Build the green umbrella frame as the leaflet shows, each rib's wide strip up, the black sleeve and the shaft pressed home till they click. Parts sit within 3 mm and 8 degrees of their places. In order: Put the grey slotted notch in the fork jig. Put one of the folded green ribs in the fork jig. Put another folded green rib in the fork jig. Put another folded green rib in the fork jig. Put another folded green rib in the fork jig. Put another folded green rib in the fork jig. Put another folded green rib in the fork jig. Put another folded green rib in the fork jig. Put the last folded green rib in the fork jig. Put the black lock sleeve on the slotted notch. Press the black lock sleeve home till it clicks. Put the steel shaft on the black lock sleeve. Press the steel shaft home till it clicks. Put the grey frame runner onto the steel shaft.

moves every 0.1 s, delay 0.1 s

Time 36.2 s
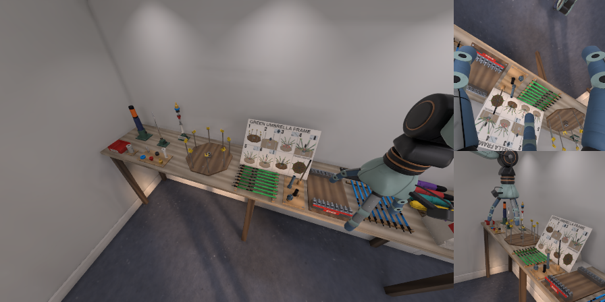C542 R589593303500600500403500524142t500418647i571541647m429541647e554510226

hold
B500501500
B501503500
B503506499
B505509499
B507513498
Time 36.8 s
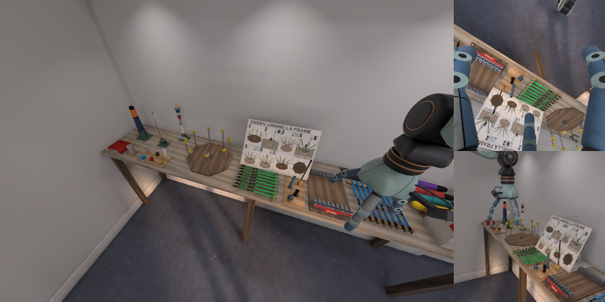C542 R589593303500600500403500524142t500418647i571541647m429541647e553510227

B508516498
B509519498
B510521498
B511523497
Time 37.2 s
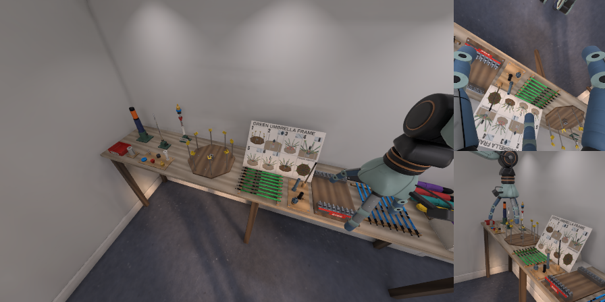C542 R589593303500600500403500524142t500418647i571541647m429541647e553510227

B512526497
B514528497
B515530496
B516532496
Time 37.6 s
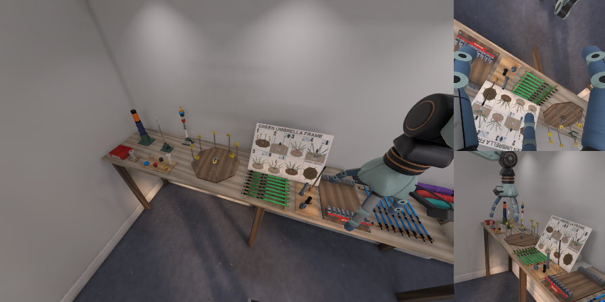C542 R589593303500600500403500524142t500418647i571541647m429541647e553510228

B517535496
B517536496
B518537496
B519538496
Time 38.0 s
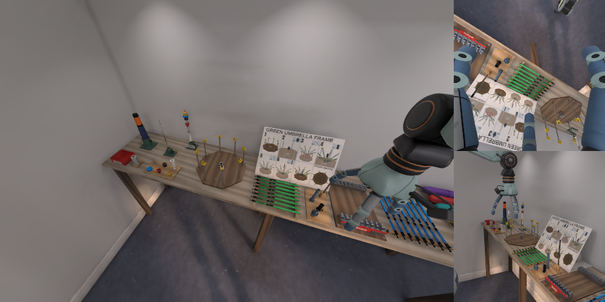C542 R589593303500600500403500524142t500418647i571541647m429541647e552510227

B519539495
B519539495
B519539495
B519539496
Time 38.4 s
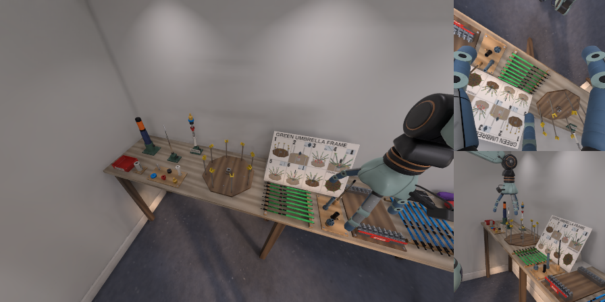C542 R589593303500600500403500524142t500418647i571541647m429541647e552510228

B519539496
B519539495
B519538495
B518537496
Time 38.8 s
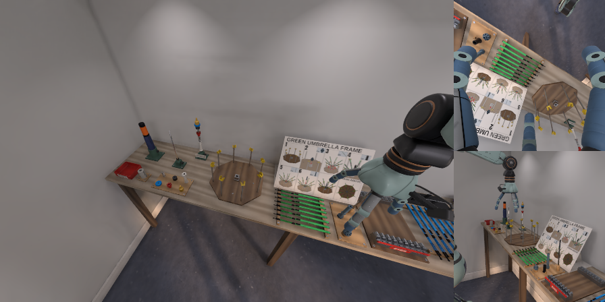C542 R589593303500600500403500524142t500418647i571541647m429541647e552510228

B517536496
B517535496
B516533496
B515531496
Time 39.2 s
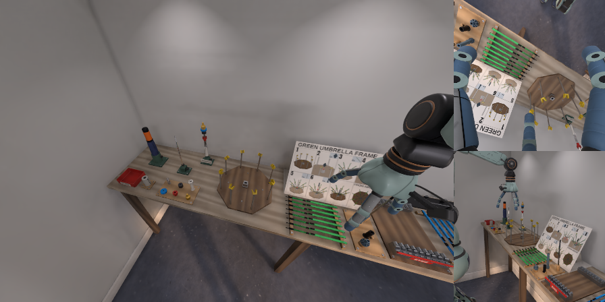C542 R589593303500600500403500524142t500418647i571541647m429541647e552510227

B514528496
B513526497
B512524498
B511522498
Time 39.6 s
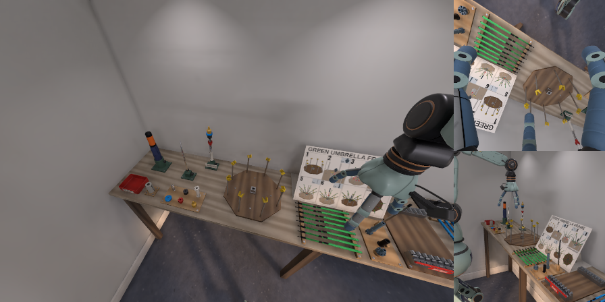C542 R589593303500600500403500524142t500418647i571541647m429541647e553510227

B509519497
B508516498
B506513499
B505510499
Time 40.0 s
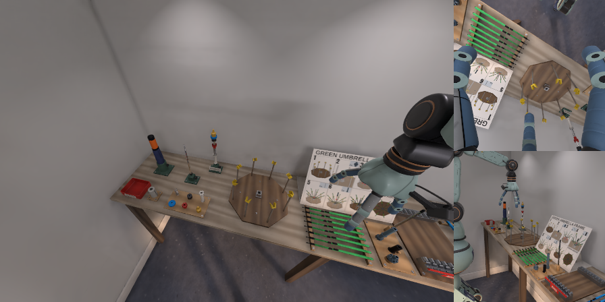C542 R590593303500600500403500524142t500418647i571541647m429541647e554510226

B503507499
B502505499
hold
hold
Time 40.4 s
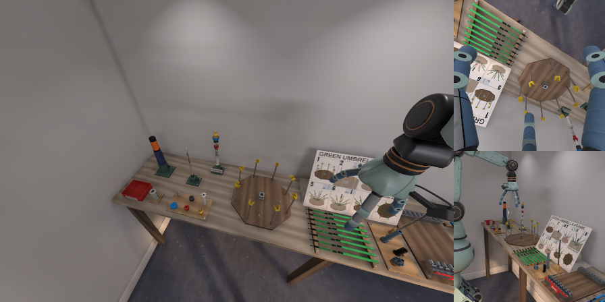C542 R589593303500600500403500524142t500418647i571541647m429541647e554510226

hold
R505504499500503500500t500509500i492495500m508495500
R509508498500507500500t500512500i490494500m510494500
R517515497500513500500t500511500i491495500m509495500
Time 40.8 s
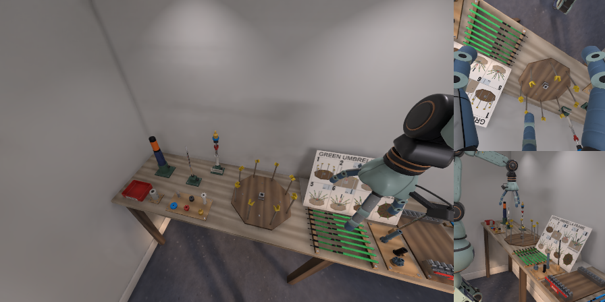C542 R591595303500600500404500527136t500424647i566538647m434538647e554510227

R526523496500519500500t500508499i491495499m509495499
R535530494500524500500t500506500i491495500m509495500
R542536493500529500500t500505500i491495500m509495500
R545539493500532499500t500506500i490494500m510494500
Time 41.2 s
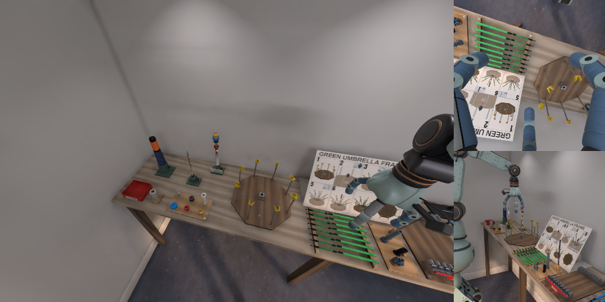C542 R603605300500600500417500555111t500435647i554531647m446531647e559511235

R546540492500534499500t500507500i490494500m510494500
R547540491500534499500t500508500i490494500m510494500
R547540492500534499500t500508500i490494500m510494500
R548542492500534499500t500508500i490494500m510494500
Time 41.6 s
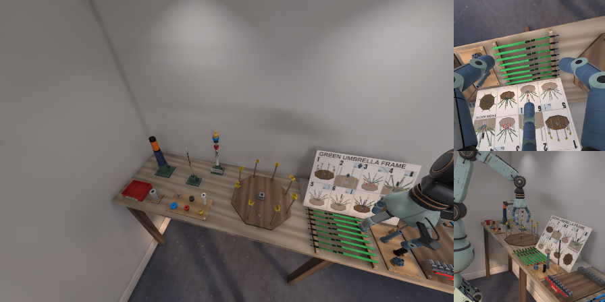C542 R624623297500600500454500589087t500443647i543524647m457524647e572516246

R547541492500534499500t500508500i489494500m511494500
R547541492500534499500t500508500i490494500m510494500
R547540493500534499500t500511500i495497500m505497500
R547540493500534499500t500512500i496498500m504498500
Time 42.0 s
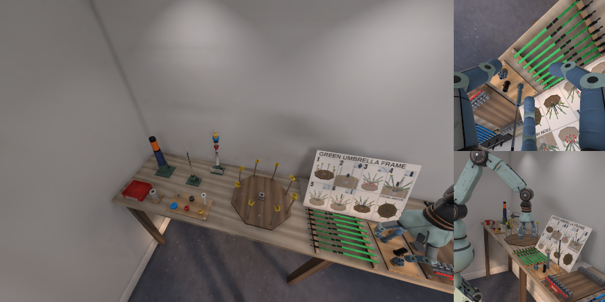C542 R644641293499600500503500600062t500454647i531518647m469517647e590526255

R546540493500533499500t500512500
R541539493500529499500t500504499i491495498m509495498
R535536494500525499500t500515495i478487491m522487491
R527531496500519499500t500506499i494497498m506497498
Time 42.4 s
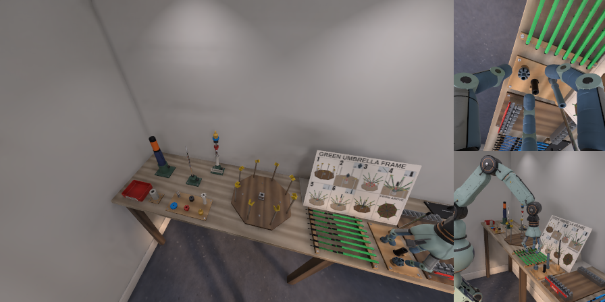C542 R663658290499600500548501588044t500465646i524514646m475514646e607540260

R518524498501513499500t500500501i507504502m493504502
R510516499501507499500
R504509500
R500504500500501500500
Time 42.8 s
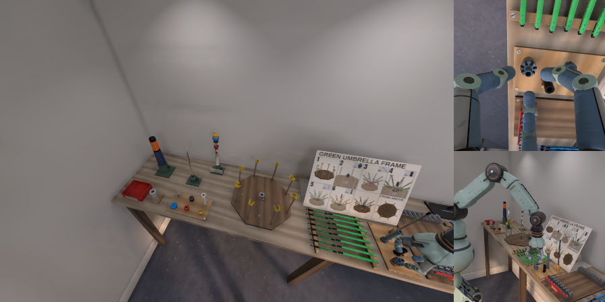C542 R670667289500600500562500578044t500469646i525515646m475515646e612546261

hold
hold
R500502500
R500506500
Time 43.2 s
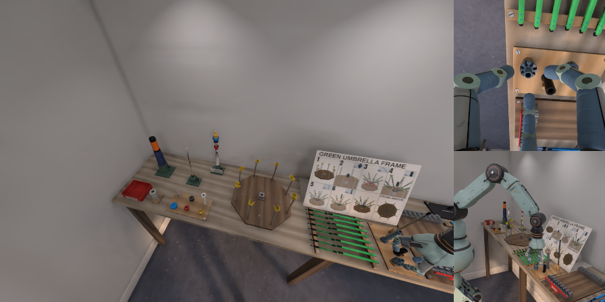C542 R670668289500600500563500578047t500468646i527516646m473516646e613546261

R500510499
R500514499
R500517499
R500518500
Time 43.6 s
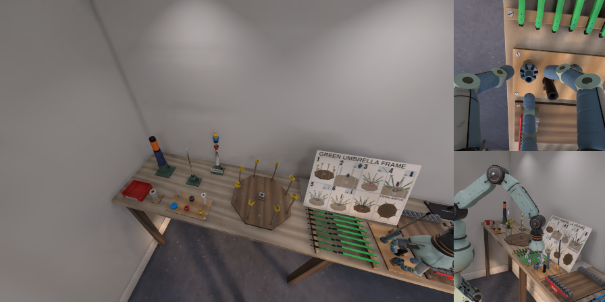C542 R670673289500600500563500578047t500468646i527516646m473516646e615549262

R500513500
R500507500
R500503500
hold
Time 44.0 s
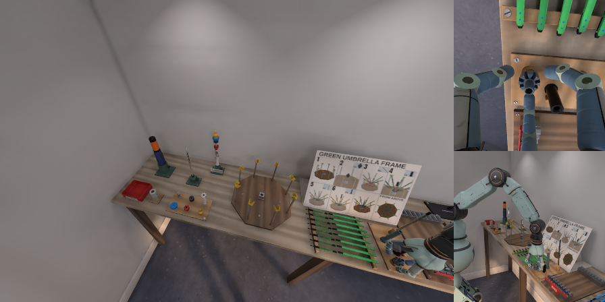C542 R670678288500600500563500578047t500468646i527516646m473516646e616551263

hold
hold
Rt500504500i496498500m504498500
hold
Rt500504500i496498500m504498500
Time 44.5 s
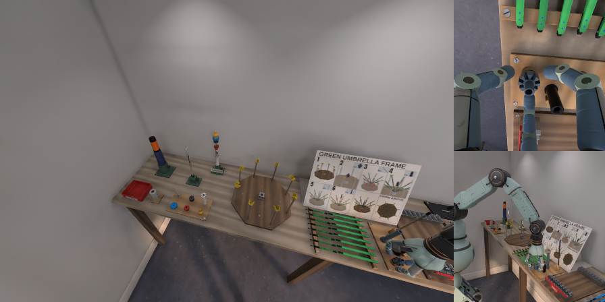C542 R670678289500600500563500578041t500471646i525514647m475514647e616551263

Rt500504500i496498500m504498500
Rt500504500i496498500m504498500
Rt500504500i496497500m504498500
Rt500504500i496497500m504497500
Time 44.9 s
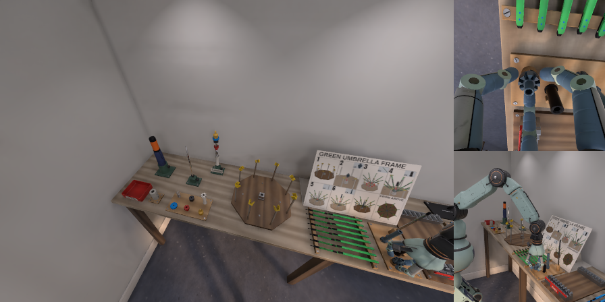C542 R670678289500600500563500578031t500476646i520512647m480512647e616551263

Rt500504500i496497500m504497500
Rt500504500i496498500m504497500
Rt500503499i496498498m504498498
Rt500508496i488493494m512494494
Rt500514493i481489489m519489489
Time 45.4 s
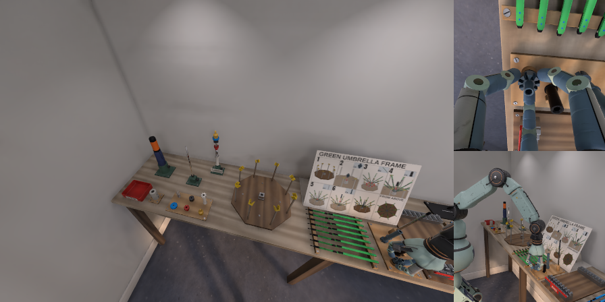C542 R670678289500600500563500578026t500478647i518510647m482510647e616551263

R500499500t500516492i480489488m520489488
R500496500t500515493m519489489
R500492500i481489489
R500487500
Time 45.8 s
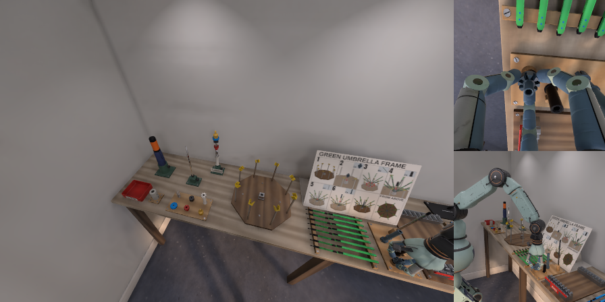C542 R670677289500600500563500578024t500479646i517510646m483510646e616550262

R498482500
R497477501
R492476505
R484476510
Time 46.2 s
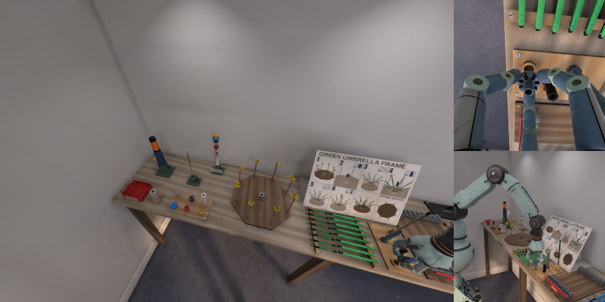C542 R669668289500600501563500578024t500479646i517510646m483510646e611544261

R475478516
R465480521
R457481525
R453482528
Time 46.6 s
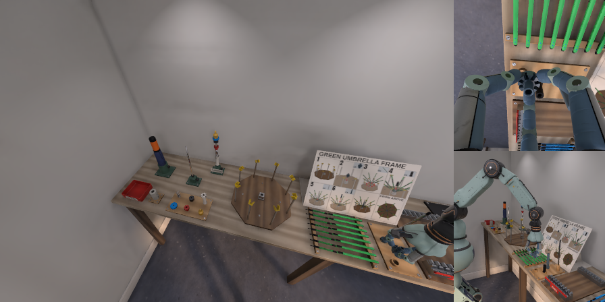C542 R656659297500600500563500578024t500479646i517510646m483510646e600536263

R452483529
R450483530
R450483530
R451483530
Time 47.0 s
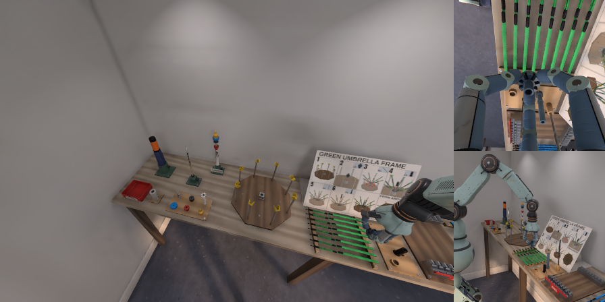C542 R634651310500600500563500578024t500479646i517510646m483510646e587530264

R451483530
R450483530
R449483530
R451483530
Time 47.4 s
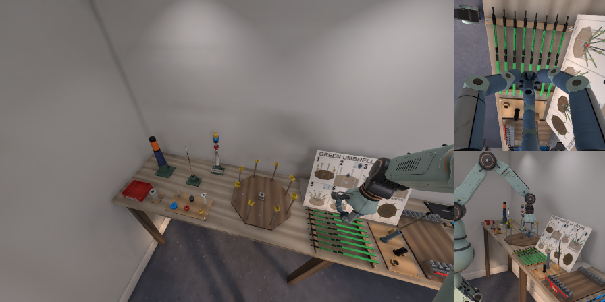C542 R613644323500600500563500578024t500479646i517510646m483510646e575526265

R451483530
R450483530
R450484530
R451484530i482488489
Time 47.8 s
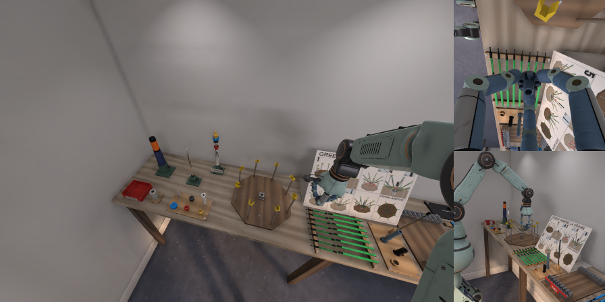C542 R591636336500600500563500578024t500479646i517510646m483510646e567525268

R453489529
R453496528500500501500
R458508525
R462519524
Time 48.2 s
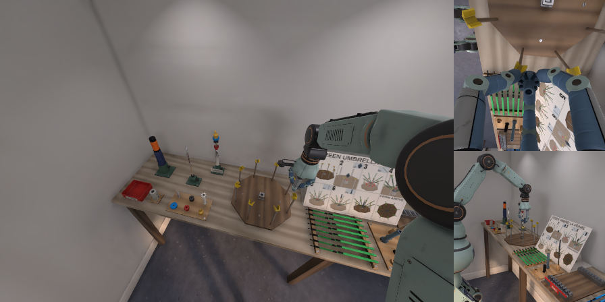C542 R570633348500600500563500578024t500479646i517509646m483510646e560529274

R465531522
R469541519
R473546516
R478544513
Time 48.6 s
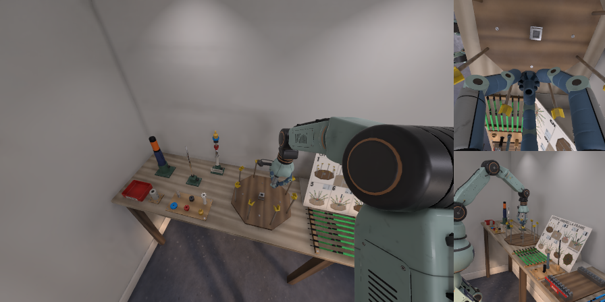C542 R555648357500600500563500578024t500479646i517509646m483510646e555539286

R484538510
R488531506
R494521504
R498514501
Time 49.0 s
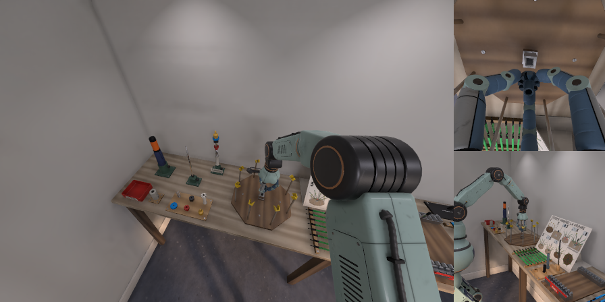C542 R549663361500600500563500578024t500479646i517509646m483510646e553548293

R500507500
hold
hold
hold
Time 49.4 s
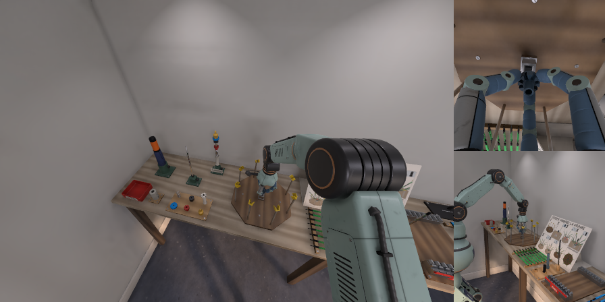C542 R549666362500600500563500578024t500479646i517509646m483510646e552548294

R500501500
R500503500500499501500
R500505499501499502500
R500507499501499502500
R500508500
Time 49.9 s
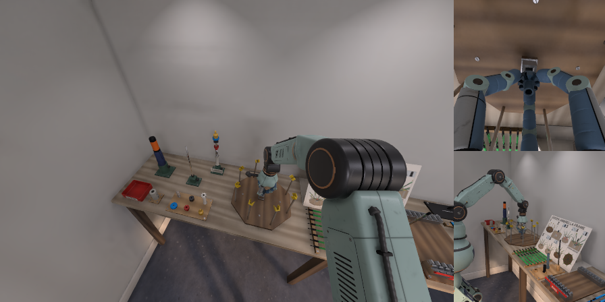C542 R548668361497600501562501579024t500479646i517509646m483510646e553549294

R500509500500500501500
R500509500
R500509500
R500508500
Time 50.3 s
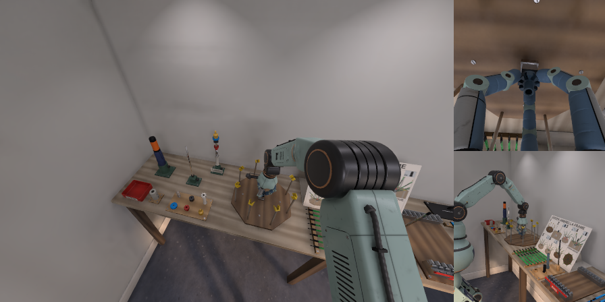C542 R548672361497600501562501579024t500479646i517509646m483510646e553551296

R500505500
R500502500
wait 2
Rt500508497i490494495m509494495
Rt500499500i499500500m501500500
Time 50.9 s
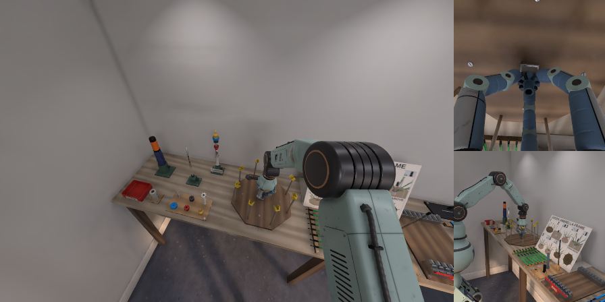C542 R548673361497600501562501579024t500479646i517509646m483510646e553552296

Rt500498500i502501500m498501500
Rt500496500i503502500m497502500
Rt500494500i506504500m494504500
Rt500494500i506504500m494504500
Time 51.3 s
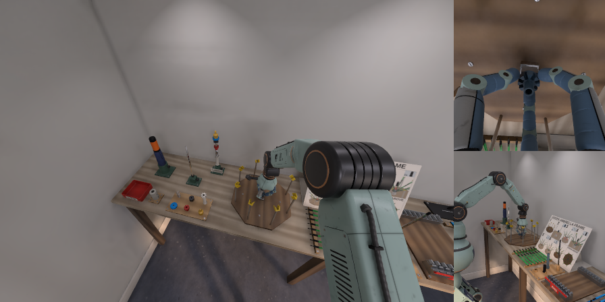C542 R548673361497600501562501579033t500474646i521512646m480512646e553552296

Rt500497500
Ri502501500m498501500
R500497500
R500493500
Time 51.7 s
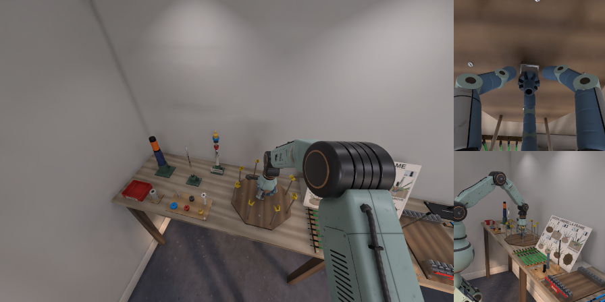C542 R548673361497600501562501579041t500471646i525514646m475515646e553552296

R500487499500499500500
R501480499500498500500
R503470498500494500500
R505461496500489500500
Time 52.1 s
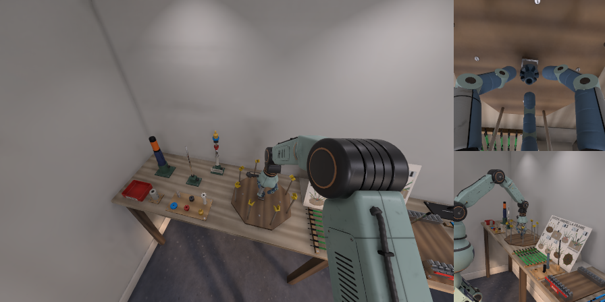C542 R549664361497600501558501581041t500471646i525514646m475515646e554547292

R507454494500483499500
R509449492500477499500
R512449489500473500500
R517452485501470500500
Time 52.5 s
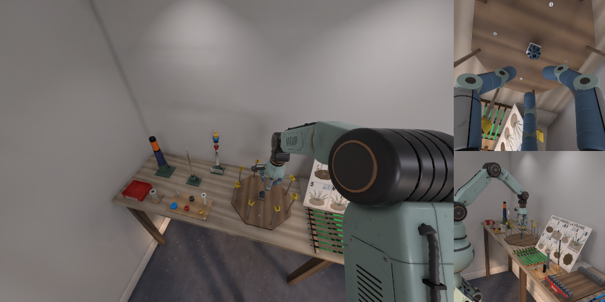C542 R553642357497600501529500596041t500471646i525514646m475515646e555535282

R523460480501469499500
R528470475500469499500
R534481471500469499500
R540490465500468499500
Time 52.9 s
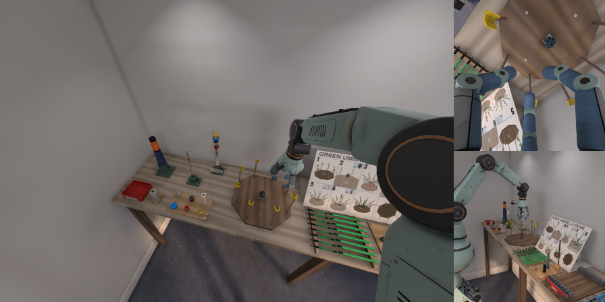C542 R565628347497600502482498598041t500471646i525514646m475515646e560525269

R543497462500468499500
R544501461500469499500
R544505462500469499500
R543511463500468498500
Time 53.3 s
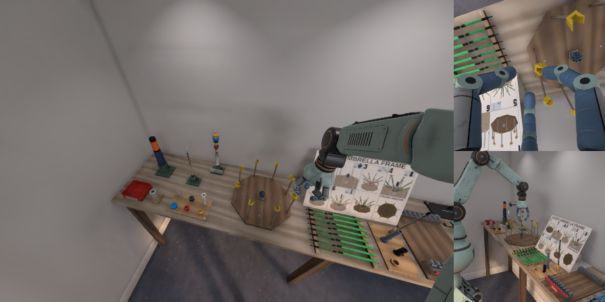C542 R584628330497600501439497579041t500471646i525514646m475515646e564520258

R539519465500469498500
R537526467500468499500
R534533470500469499500
R532538472500470498500
